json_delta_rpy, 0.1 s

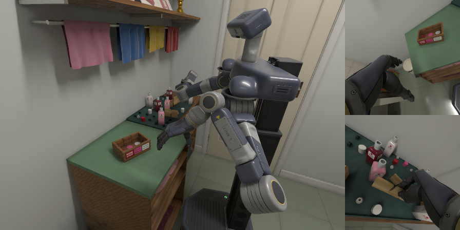R 415 -606 140, 0 0 -100, 89 -45 0, 0, tips 15 40 124, 24 53 126, 6 55 125, -10 40 60, -21 40 54. L 293 292 264, 0 0 -100, -100 0 0, 96, tips 15 12 123, 21 -106 124, 4 -106 125, -13 -107 122, -28 -104 102. Base. Camera 217 838 678, 15 -88 -45, -98 -19 4

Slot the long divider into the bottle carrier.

{"right": {"position": {"x": 3.4, "y": 12.2, "z": 19.2}, "rotation": {"roll": -0.1, "pitch": 0.0, "yaw": -0.3}, "grip": 0.01, "little": {"little_x": -0.2, "little_y": 0.6, "little_z": -1.0}}}
